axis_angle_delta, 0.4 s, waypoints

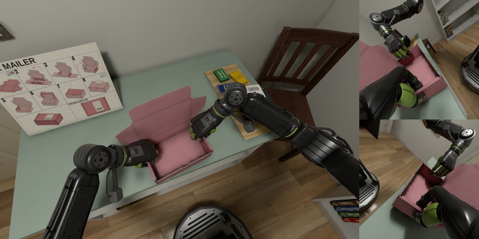R 475 -108 881, 1 0 -100, -2 100 0, 5, tips 15 34 125, 21 53 126, 5 54 124, -13 53 122, -28 52 110. L 476 111 889, 1 -2 -100, 0 100 -2, 5, tips 15 -34 124, 21 -54 126, 4 -54 125, -13 -55 122, -28 -51 109. Base. Camera 294 83 1471, 44 -22 -87, -46 -89 0

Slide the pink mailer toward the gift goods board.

right position: 0.0 -0.1 0.0; rotation: 0.20 -0.29 -0.94 0.3; gripper: 0.0; thumb: 0.2 2.0 -0.7; index: -0.1 -1.0 -0.4; middle: 0.0 -0.3 -0.1; ring: 0.1 -0.5 -0.3; little: 0.1 -0.2 0.0
left position: 0.0 0.0 0.0; rotation: 0.32 0.20 0.93 0.3; gripper: 0.0; thumb: 0.2 -1.9 -0.7; index: -0.1 1.2 -0.4; middle: 0.1 0.5 -0.2; ring: 0.1 0.2 -0.1; little: 0.0 0.1 0.0
base: 0.7 -10.7 7.7
